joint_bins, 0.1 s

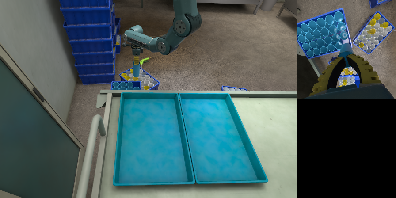R joints 46 -24 43 64 0 -83 -46, 170 -258 512, 0 1 -100, 0 -100 -1, 8. Torso joints 140. Base. Camera 169 764 1299, -7 -65 -76, -100 5 5

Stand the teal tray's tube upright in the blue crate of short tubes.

128 128 128 128 128 128 128 29 121 128 128 128
